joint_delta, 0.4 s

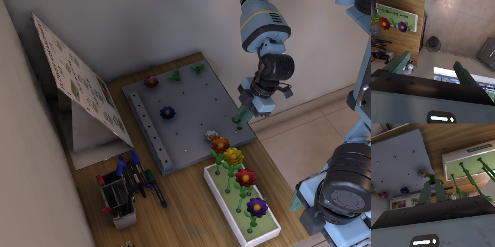R joints 87 58 -106 133 42 -73 88, 368 -240 166, 39 -2 -92, 4 100 0, 13. L joints 119 35 -90 83 -75 103 -130, 501 208 466, 0 0 -100, 0 100 0, 110. Torso joints 508. Base. Camera 812 362 1178, -24 -53 -81, -91 41 -1

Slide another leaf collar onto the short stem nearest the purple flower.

R513310544461554398593487 L500501500501500500501500 B500500500
